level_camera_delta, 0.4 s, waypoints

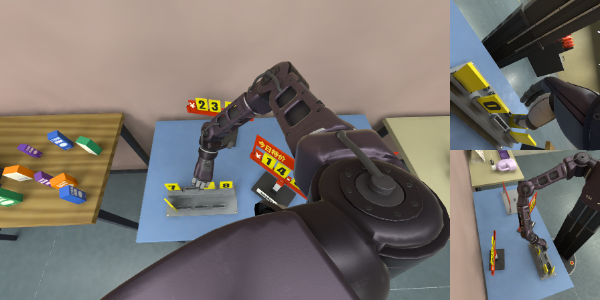R -85 674 246, -36 93 -2, 4 0 -100, 25, tips 12 21 105, 17 58 105, 3 58 105, -10 58 102, -24 60 92. Base. Camera 853, 0 88 48, 100 0 0

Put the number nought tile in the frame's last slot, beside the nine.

R518545500500500501501t500500500i500500500m500500500r500500500l500500500 B500500500
